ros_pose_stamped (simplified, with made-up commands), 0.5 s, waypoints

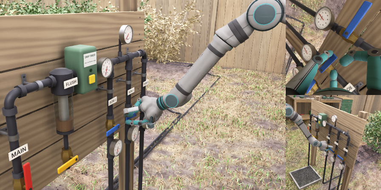R 38 -780 730, 5 -84 -54, 3 -54 84, 27, tips 0 -12 184, 25 15 132, -25 14 132. Camera 1044 -213 1242, -85 -42 -32, -45 89 3
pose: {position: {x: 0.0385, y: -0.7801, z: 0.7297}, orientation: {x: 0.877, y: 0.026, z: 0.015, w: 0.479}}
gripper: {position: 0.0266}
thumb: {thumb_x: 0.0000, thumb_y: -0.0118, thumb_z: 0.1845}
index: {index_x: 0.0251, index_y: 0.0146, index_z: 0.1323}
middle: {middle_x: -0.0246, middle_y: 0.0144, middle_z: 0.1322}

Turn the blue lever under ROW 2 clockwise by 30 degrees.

pose: {position: {x: 0.0358, y: -0.7811, z: 0.7473}, orientation: {x: 0.875, y: 0.025, z: 0.015, w: 0.483}}
gripper: {position: 0.0270}
thumb: {thumb_x: 0.0000, thumb_y: 0.0126, thumb_z: 0.1702}
index: {index_x: 0.0247, index_y: 0.0143, index_z: 0.1317}
middle: {middle_x: -0.0247, middle_y: 0.0145, middle_z: 0.1321}
